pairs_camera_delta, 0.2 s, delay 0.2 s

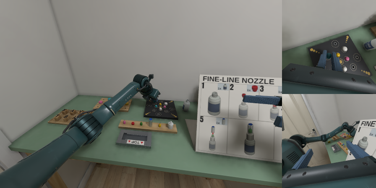R 296 34 259, -95 -8 31, 32 -33 89, 110. L 88 35 681, 42 46 78, 75 30 -59, 17. Base. Camera 1212, 0 -89 -46

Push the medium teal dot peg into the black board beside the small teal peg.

R: position x=+0 y=+0 z=+0 | L: position x=+0 y=+10 z=+6 grip=-17 | base forward=+0 left=+0 turn_left=+0.0
